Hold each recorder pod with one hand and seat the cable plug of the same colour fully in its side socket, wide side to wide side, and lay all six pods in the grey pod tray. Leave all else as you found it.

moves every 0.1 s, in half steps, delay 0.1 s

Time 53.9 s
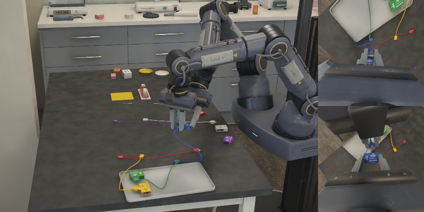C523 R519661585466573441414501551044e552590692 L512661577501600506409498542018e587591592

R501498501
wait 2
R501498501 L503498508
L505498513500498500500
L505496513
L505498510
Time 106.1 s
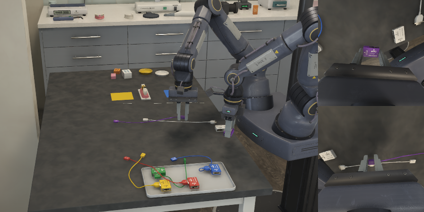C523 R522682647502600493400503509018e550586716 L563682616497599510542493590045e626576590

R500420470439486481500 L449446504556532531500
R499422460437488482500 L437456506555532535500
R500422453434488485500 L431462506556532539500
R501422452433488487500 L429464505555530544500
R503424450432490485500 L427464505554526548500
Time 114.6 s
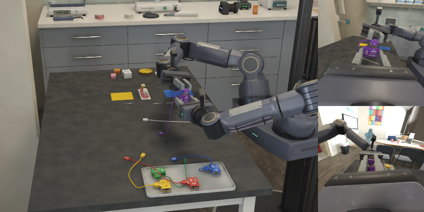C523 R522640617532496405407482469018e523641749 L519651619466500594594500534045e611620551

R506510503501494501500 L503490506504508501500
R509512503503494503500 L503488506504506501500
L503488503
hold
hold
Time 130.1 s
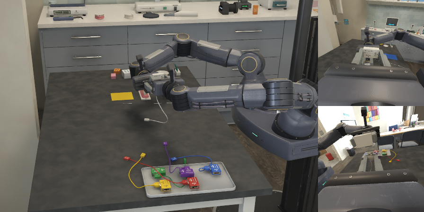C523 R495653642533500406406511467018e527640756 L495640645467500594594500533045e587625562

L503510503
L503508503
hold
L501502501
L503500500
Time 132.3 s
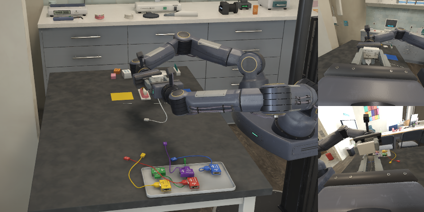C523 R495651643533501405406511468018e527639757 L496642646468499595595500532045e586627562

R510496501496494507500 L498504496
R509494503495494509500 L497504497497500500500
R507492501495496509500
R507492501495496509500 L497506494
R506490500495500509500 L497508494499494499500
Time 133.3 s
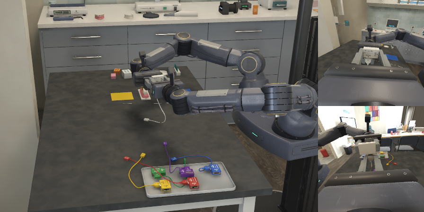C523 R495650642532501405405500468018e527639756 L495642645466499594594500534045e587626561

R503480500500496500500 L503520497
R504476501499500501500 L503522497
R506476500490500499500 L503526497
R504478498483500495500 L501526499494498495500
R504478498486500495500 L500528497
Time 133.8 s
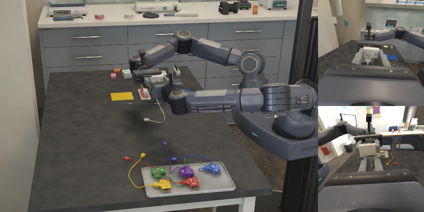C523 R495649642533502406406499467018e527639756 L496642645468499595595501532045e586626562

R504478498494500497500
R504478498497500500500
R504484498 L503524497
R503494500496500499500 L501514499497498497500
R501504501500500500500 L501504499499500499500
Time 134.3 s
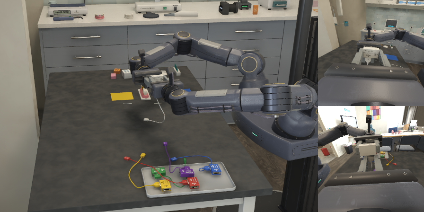C523 R495649642533502406406500467018e527638756 L496642645467499594594500533045e587626561

R501506501
R501504501
hold
hold
R501500501500500500514 L503502500
hold
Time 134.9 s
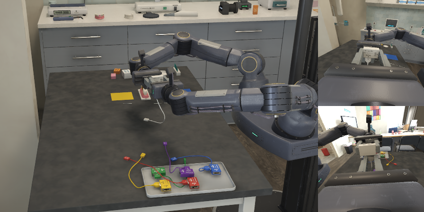C523 R495649642533502406406500467018e527639756 L495642645467500594594500533045e586627561

hold
hold
R503500500
hold
R500500508
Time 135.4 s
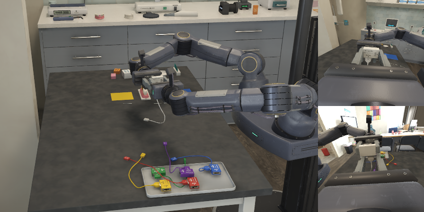C523 R495649642533502406406500467032e527639756 L496643645467500594594500533045e586626561

R495498520
R490498540500500500528 L507500490498498493500
R485498560 L515506470492498479500
R485496577 L524514445488498464500
R494498588 L533520424481498450500
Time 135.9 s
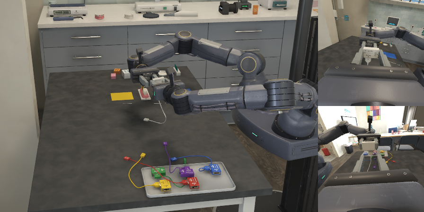C523 R491649654533502406406500467053e530638762 L498644639467509594593488534045e591620561

R503498588 L541524410477494440500
R507498575 L544524404475488436500
R505498554 L544528401475484436500
R504500537 L544528398474480434500
R503498520 L542528400473474436500
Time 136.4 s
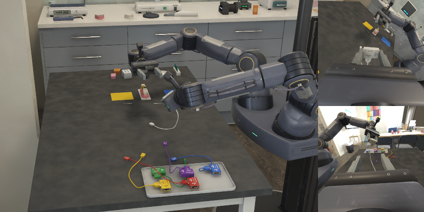C523 R492649672533502406406500467060e537637772 L509652613472547584568448552045e600602567

R504498507 L544528401471470440500
L544528401471468443500
L542528400469464446500
L544528398467460447500
L545528400466456452500
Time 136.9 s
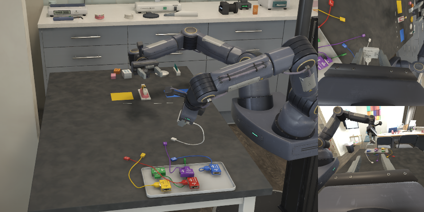C523 R492649673533502406406500467060e537637772 L520659586482579559517444581045e603594574

L544530401465454456500
L542530400462452459500
L544534398462450462500
L544538401459448467500
L537548414460448473500
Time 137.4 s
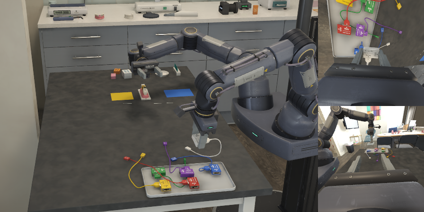C523 R492649673533502406406500467060e537637772 L531668560496597524461477589045e602590578

R501498501 L529562434461450477500
L520566458470464485500
L509556481484482493500
L503536497
L501526501
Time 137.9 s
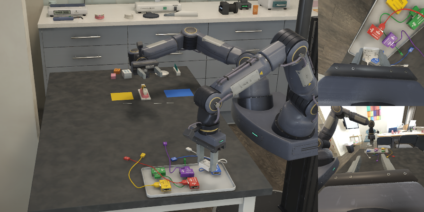C523 R492649673533502406406500467060e537637772 L535682550504600503437500578045e597592580

L501514501
hold
hold
hold
hold
L501514499
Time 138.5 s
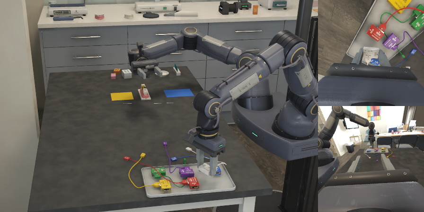C523 R492649673533502406406500467060e537637772 L535684550504600503437500578045e596592580

L501530499
L501534499
L501528499499500501500
L503518500
L503510500500500500511
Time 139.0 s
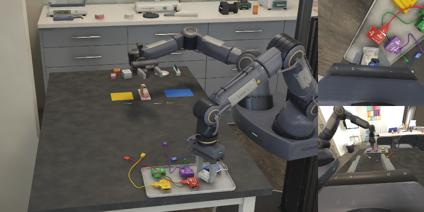C523 R492649673533502406406500467060e537637772 L534691549503600502437500578045e594595579

L503504500
hold
hold
L501498501
hold
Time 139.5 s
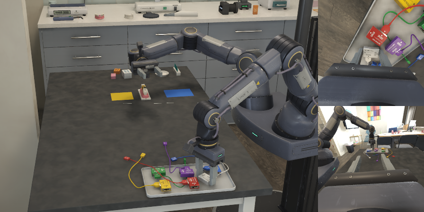C523 R492649673533502406406500467060e537637772 L535692549503600503437500578056e594595579

hold
hold
L503484500
L503464500500500500524
L504434501
L510414504
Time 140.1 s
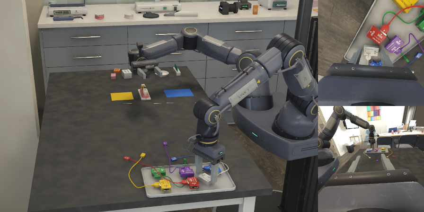C523 R492649673533502406406500467060e537637772 L535687550504600503437500578058e596592580

L531404510
L550408517
L554422518
L549438515500500500500
L536458512
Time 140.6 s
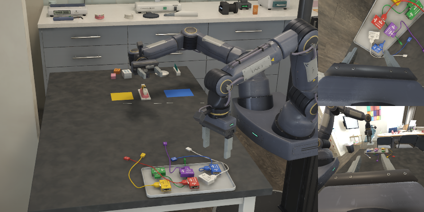C523 R492649673533501406406500467060e537637772 L544665553503600502437500578080e611581586

L523474508
L513486504
hold
hold
hold
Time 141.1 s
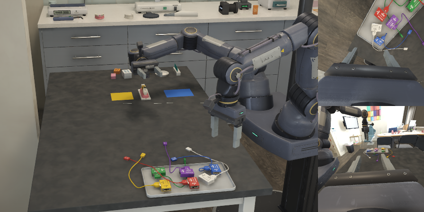C523 R492649673533502406406500467060e537637772 L548660554503600502437500578080e614580587

hold
hold
hold
hold
hold
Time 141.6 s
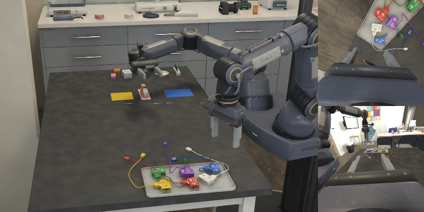C523 R492649673533502406406500467060e537637772 L548660554503600502437500578080e614580587

hold
hold
hold
hold
hold
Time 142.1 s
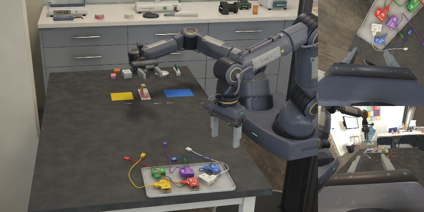C523 R492649673533502406406500467060e537637772 L548660554503600502437500578080e614580587

done
